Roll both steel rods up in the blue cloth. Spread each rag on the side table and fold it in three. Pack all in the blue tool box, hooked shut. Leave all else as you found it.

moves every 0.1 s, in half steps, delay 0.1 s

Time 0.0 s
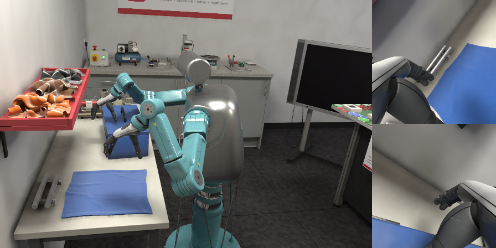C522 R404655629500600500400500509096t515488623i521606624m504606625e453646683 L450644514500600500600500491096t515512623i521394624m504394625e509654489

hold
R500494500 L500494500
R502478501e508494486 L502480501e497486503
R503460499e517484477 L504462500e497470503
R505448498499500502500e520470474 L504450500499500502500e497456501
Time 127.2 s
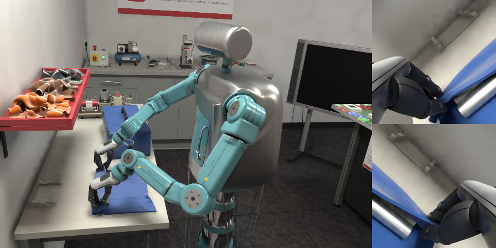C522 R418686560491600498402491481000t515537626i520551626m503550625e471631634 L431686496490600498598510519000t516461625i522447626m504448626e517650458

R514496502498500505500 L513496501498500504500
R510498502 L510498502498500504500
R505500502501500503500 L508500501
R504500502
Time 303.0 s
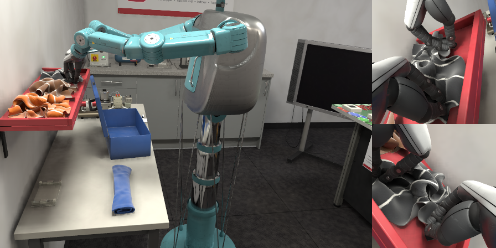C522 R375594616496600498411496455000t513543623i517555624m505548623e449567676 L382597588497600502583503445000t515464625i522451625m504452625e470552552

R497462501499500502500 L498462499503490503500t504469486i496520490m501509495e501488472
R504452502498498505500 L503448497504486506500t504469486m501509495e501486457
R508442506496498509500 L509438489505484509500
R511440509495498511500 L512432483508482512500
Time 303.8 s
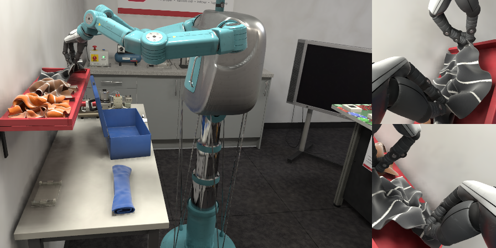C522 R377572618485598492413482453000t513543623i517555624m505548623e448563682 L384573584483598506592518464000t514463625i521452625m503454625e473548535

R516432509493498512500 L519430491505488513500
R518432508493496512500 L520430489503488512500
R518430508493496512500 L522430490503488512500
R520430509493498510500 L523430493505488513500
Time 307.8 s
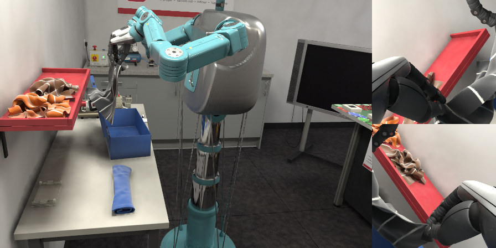C522 R422574621483598490416480449000t513543623i517555624m505549623e456573698 L431574576480598503597520485000t514462625i521452625m503454625e491556507

R501568498503500493500 L502568496499500493500
R501554498502500495500 L500554496498500495500
R501538498502500496500 L501538498500500496500
R500526500 L501526498
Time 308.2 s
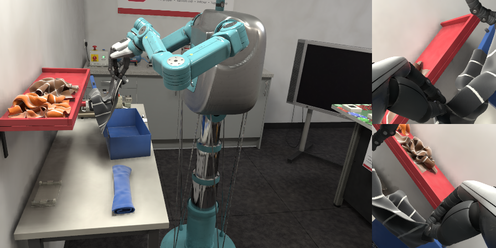C522 R423588621487599492415485449000t513543623i517555624m505549623e461579700 L432588575485599502598515485000t514462624i521452625m503453625e494563507

R500512500
R500504500 L500504500
hold
hold
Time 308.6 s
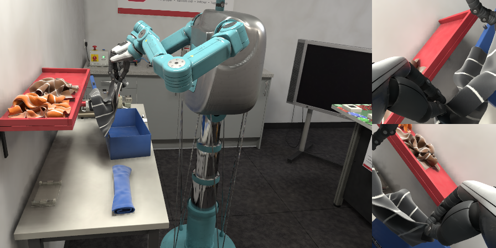C522 R423590621488599492415486449000t513543623i517555624m505549623e462581700 L432590575486599502598514485000t514462624i521452625m503453625e495564507

hold
hold
hold
hold
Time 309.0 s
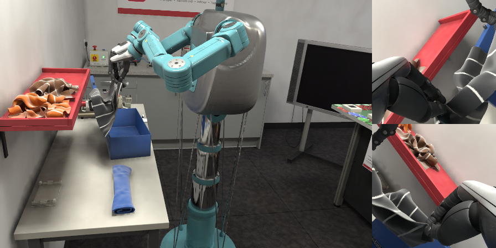C522 R423590621488599492415486449000t513543623i517555624m505549623e462581700 L432590575486599502598514485000t514462624i521452625m503453625e495564507

hold
hold
hold
hold
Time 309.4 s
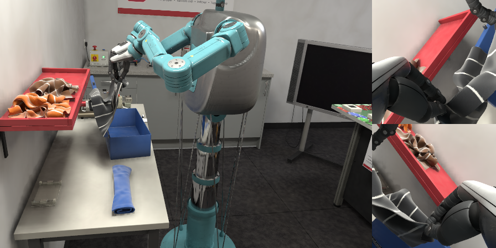C522 R423590621488599492415486449000t513543623i517555624m505549623e462581700 L432590575486599502598514485000t514462624i521452625m503453625e495564507

hold
hold
hold
hold
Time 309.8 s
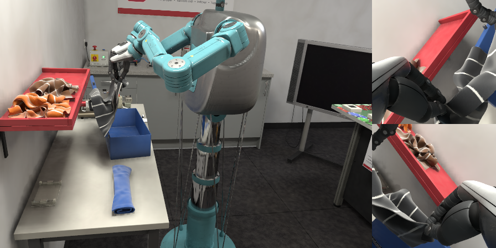C522 R423590621488599492415486449000t513543623i517555624m505549623e462581700 L432590575486599502598514485000t514462624i521452625m503453625e495564507

hold
hold
B498501501
B489504505
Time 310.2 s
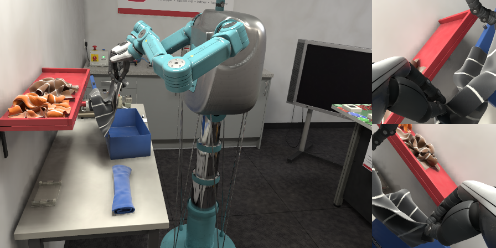C522 R423590621488599492415486449000t513543623i517555624m505549623e462581700 L432590575486599502598514485000t514462624i521452625m503453625e495564507

B475508511
B461513518
B451516522
B446517524
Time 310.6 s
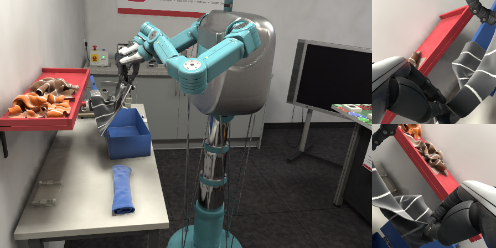C522 R435590615488599492417486445000t513543623i517555624m505549623e470581697 L446590570486599502598514489000t514462624i521452625m503453625e509564504

B447517524
B452516522
B462513518
B475508512
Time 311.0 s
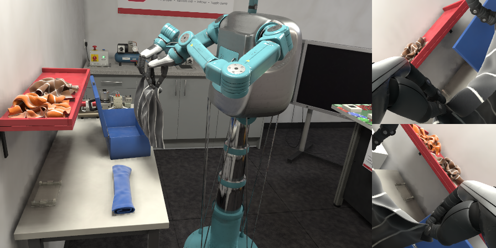C522 R460590606488599491422485440000t513543623i517555624m505549623e488581690 L474590561485599501599515496000t514462624i521452625m503454625e541564500

B489503506
B499501503
B504502507
B505504513
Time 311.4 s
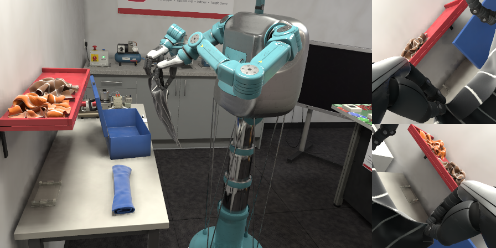C522 R464590604489599491423485438000t513543623i517555624m505549623e494581687 L480590559486599500599514498000t514462624i521452625m503453625e551564500

B505507520
L503498497500500500500 B506509525
B508511531
B509513537
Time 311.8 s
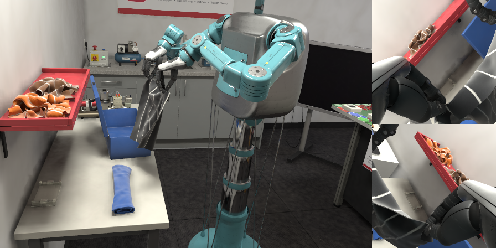C522 R464590592489599490427485433000t513543623i517555624m504549623e489581679 L482590549486599499599514505000t514462624i521452625m503453625e556564495

B510515542
L503500497 B512516546
B513518551
B514520556
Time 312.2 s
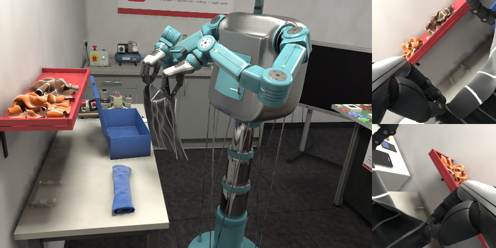C522 R466590569491599489436486424000t513543623i517555624m504549623e479581660 L490590529486599498597514518000t514462624i521452625m503453625e569564486

B515521561
B516522565
B517524568
B518525571
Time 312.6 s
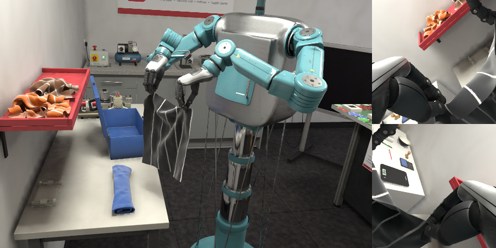C522 R474590537493599487452486413000t513543623i517555624m504549623e470581630 L505590502487599495592514536000t514462624i521452625m503453625e590564475

B518526574
B518527577
B519528580
B520529582
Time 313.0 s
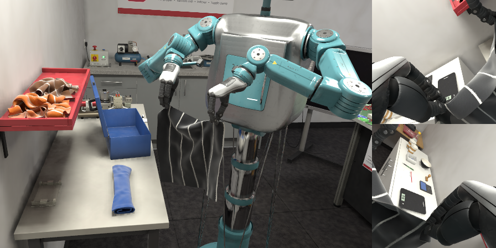C522 R491590502496599486473486405000t513543623i517555624m504549623e466581592 L529590474488599492582514556000t515461624i521452625m503453625e618564468

B520529583
B520530584
B521530584
B521530584
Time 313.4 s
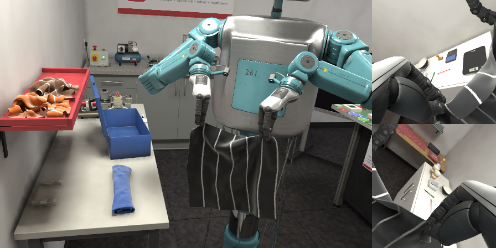C522 R519590467500599486498486401000t513543623i517555624m504549623e472581549 L563590451491599489565514575000t515461624i521451625m503453625e651564467

B520530585
B520530584
B520529583
B520528582
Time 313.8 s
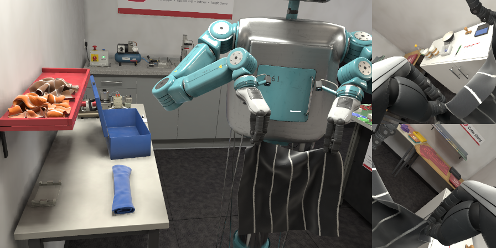C522 R556590442503599486523486404000t513543623i517555624m504549623e490581508 L603590437494599487544514589000t515461624i521451625m503453625e683564475

B520528580
B519527577
B518527575
B518526572
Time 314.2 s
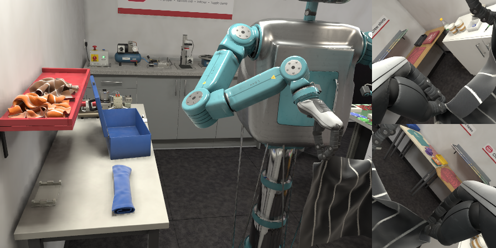C522 R595590426507599487546486412000t513543623i517555624m504549623e515581475 L641590433497599486521514597000t515461624i521451625m503453625e711564490

B517524569
B516522565
B515521561
B514520557
